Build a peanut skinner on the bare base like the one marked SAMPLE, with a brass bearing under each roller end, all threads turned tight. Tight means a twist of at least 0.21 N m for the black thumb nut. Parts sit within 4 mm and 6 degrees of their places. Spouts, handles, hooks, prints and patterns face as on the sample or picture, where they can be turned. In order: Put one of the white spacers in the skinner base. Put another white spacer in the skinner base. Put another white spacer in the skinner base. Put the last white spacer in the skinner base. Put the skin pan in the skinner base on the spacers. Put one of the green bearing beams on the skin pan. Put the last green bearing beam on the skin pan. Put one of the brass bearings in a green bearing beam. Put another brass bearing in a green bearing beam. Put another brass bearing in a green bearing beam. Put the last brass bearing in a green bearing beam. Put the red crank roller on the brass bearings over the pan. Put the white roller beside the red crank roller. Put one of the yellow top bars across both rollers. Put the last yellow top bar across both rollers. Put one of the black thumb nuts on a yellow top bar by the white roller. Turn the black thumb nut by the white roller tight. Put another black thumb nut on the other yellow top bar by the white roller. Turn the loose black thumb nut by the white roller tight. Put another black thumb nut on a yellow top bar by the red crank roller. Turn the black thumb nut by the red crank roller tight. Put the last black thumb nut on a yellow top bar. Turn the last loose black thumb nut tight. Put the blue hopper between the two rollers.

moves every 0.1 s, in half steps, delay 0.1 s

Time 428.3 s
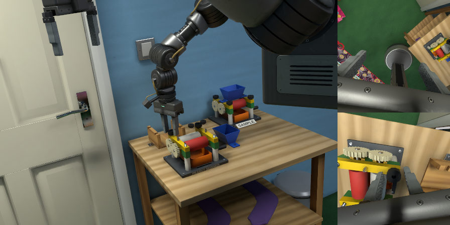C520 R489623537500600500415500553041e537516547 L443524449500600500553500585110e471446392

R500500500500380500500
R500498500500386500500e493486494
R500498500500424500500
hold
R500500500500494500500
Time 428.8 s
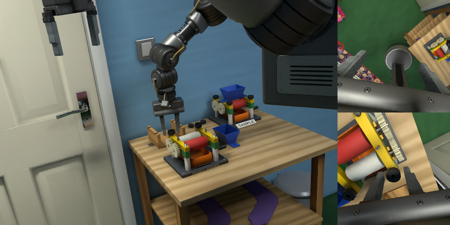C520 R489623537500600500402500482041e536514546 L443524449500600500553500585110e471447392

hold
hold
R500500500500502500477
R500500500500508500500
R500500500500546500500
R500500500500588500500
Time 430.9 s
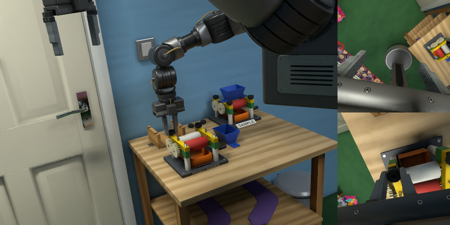C520 R489623537500600500599500516026e543532550 L443524449500600500553500585110e471447392

R498500500502620500500
R498500500502620500500e496496497
R498500500500620500500e496498497
R498500500500620500500e500494500
R498500500500622500500e498498500
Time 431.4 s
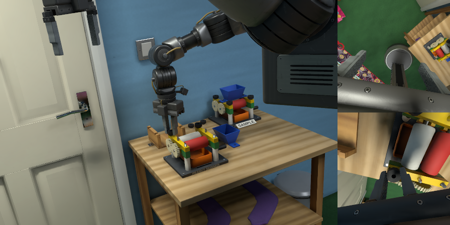C520 R489623537500600500557500418026e543531550 L443524449500600500553500585110e471447392

R498500500500622500500e500500500
R498500500502620500500e500500498
R498500500502620500500e502502498
R498500500500622500500e498502498
R498500500502622500500
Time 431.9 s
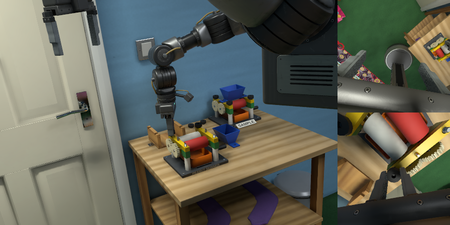C520 R489623537501600500460500408026e543532550 L443524449500600500553500585110e471447392

R498500500502614500500
R498500500502576502500
hold
hold
R498500500500500500500
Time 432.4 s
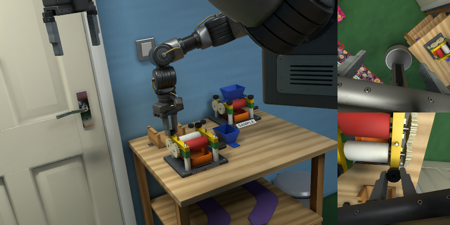C520 R489623537500600500425501434026e543535550 L443524449500600500553500585110e471447392

hold
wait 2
R498500500500500500515
R498500500500492500500
R498500500500454500500
R500500500500412500500e495478503
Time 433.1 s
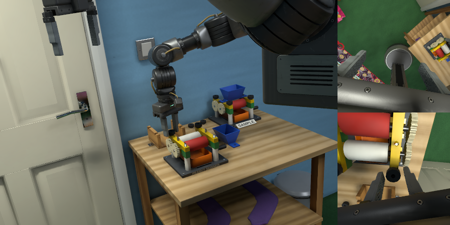C520 R488623537500600501438501421041e543534549 L443524449500600500553500585110e471447392

R502500500500386500500
R502498500500378500500
R502500500500378500500
R500500500500378500500e492470500
R500500500500378498500
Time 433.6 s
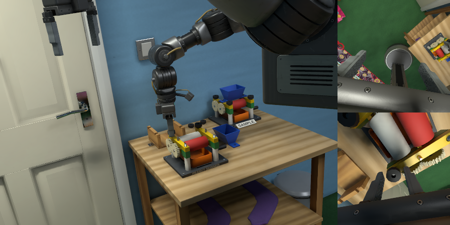C520 R489623537500600501535501406041e541528550 L443524449500600500553500585110e471447392

R500498500500380498500
R500500498498382498500
R500500500498380500500
R500500500500380500500e491470494
R502498500500380500500
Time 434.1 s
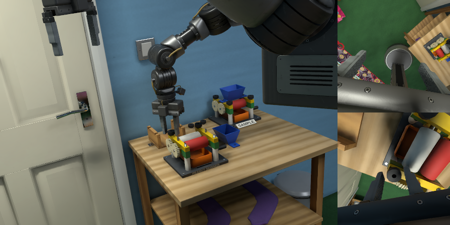C520 R489623537500600501598500480041e539521549 L443524449500600500553500585110e471447392

R500498500500378500500
R500498500500378500500
R500500500500380500500e493484494
R500500500500380500500e495492497
R500500500500380500500e500504502
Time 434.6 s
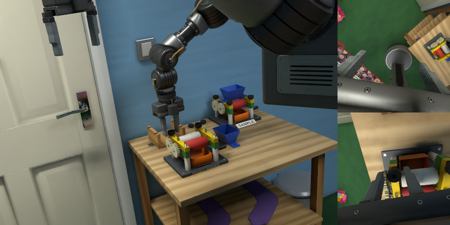C520 R489623537500600501575500566041e537516547 L443524449500600500553500585110e471447392

R502500500500380500500e502500502
R502500500500380498500e500498498
R500500500500380498500e499496496
R500500500500378500500e498504502
R500500500498378500500e502502502
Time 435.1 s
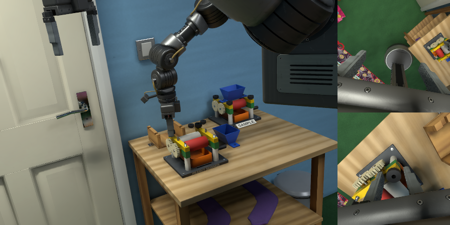C520 R489623537500600501482499598041e537516547 L443524449500600500553500585110e471446392

R500500500498380500500e504502503
R500500500500380500500e500500500
R500500500500380500500e500500500
R500498500500380500500e500496500
R500500500500380498500e499496496
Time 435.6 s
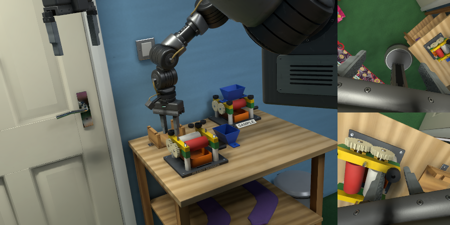C520 R489623537500600500407500536041e537516547 L443524449500600500553500585110e471447392

R500498500500386498500
R500498500500422500500
R500498500
hold
hold
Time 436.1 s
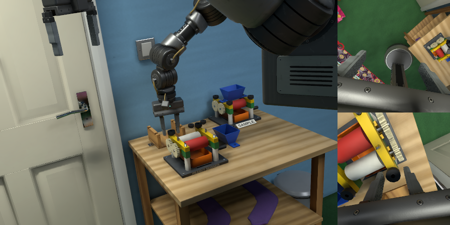C520 R489623537500600501402500483041e536514546 L443524449500600500553500585110e472447392

R500500500500502500477
R500500500500508500500
R500500500500546500500
R500500500500588500500
R498500500500616500500
R498500500500620502500
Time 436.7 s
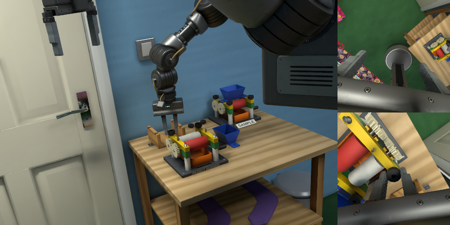C520 R489623537500600501402500521027e537517548 L443524449500600500553500585110e472447392

R498500500500622502500
R498500500500622502500
R498500500500622502500
R498500500502622502500
R498500500502622500500
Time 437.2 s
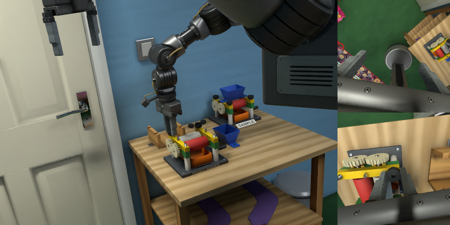C520 R489623537501600500477500597027e540525550 L443524449500600500553500585110e472447392

R498500500502622500500
R498500502502620502500
R498500502502620502500
R498500502502620502500
R498500502502620500500e499508496
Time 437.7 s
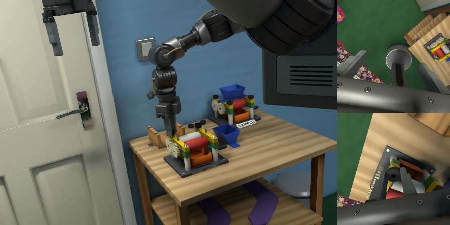C520 R489623537500600500564500577027e543532550 L443524449500600500553500585110e472447392

R498500502502620500500e498498498
R498500502502620500500e498498498
R498500502502622500500e496498497
R498500502500622500500e496498497
R500500502500622500500e498498500
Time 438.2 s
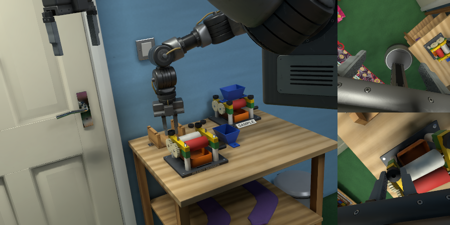C520 R489623537500600500597500475027e543532550 L443524449500600500553500585110e471447392

R500500502502620500500e500498500
R500500502502620500500e500502500
R500500502502620500500e498502498
R500500502502620502500e500506500
R500500502502620502500e502500502
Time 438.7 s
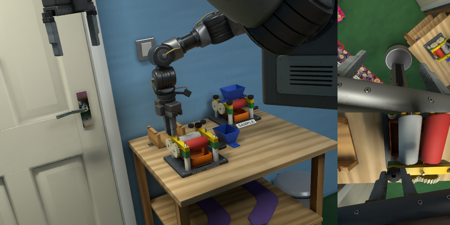C520 R489623537501600500539500408027e542532550 L443524449500600500553500585110e471446392

R500500500502620502500e502500502
R500500500502622500500e500498500
R500500500500620500500
R500500500500614500500
R500500500502576500500
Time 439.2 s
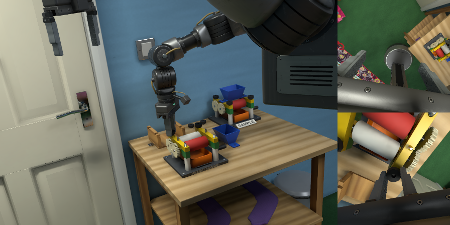C520 R489623537500600500443500418027e543534550 L443524449500600500553500585110e472447392

hold
hold
R500500500500500500500
hold
R500500500500500500514
hold
